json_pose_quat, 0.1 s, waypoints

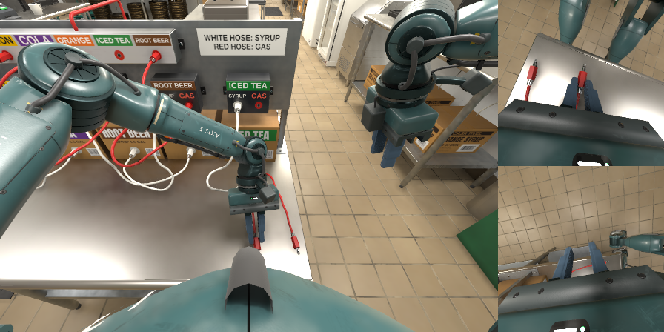R 401 -260 248, 0 -25 -97, -100 -4 1, 30. L 328 -18 48, -56 -8 -82, -14 99 0, 14. Base. Head 0 46. Camera 110 -1 515, 70 0 -72, 0 -100 0
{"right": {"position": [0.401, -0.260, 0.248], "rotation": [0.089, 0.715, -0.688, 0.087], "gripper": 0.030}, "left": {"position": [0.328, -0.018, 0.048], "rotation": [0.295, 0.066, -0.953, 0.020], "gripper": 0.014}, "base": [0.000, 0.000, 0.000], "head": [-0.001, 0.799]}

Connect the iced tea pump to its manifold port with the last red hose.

{"right": {"position": [0.394, -0.240, 0.227], "rotation": [0.114, 0.656, -0.740, 0.098]}, "left": {"position": [0.317, 0.030, 0.049], "rotation": [0.300, 0.012, -0.954, 0.003], "gripper": 0.000}, "base": [0.000, -0.001, 0.000], "head": [-0.019, 0.787]}
